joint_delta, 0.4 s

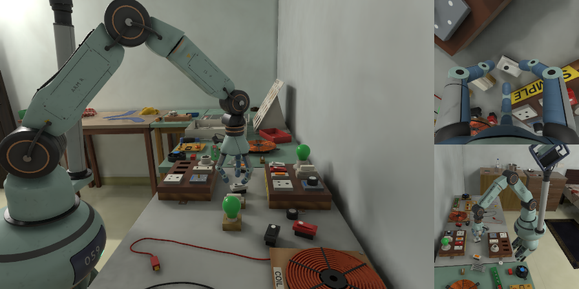R joints -28 30 97 -5 47 8, 449 240 61, 0 0 -100, 92 39 0, 49, tips 0 -32 147, 28 16 147, -28 16 146. Torso joints 280. Base. Camera 498 -531 416, -13 95 -29, 99 12 -5

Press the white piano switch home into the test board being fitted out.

R499517510491471503501i500500500m500500500
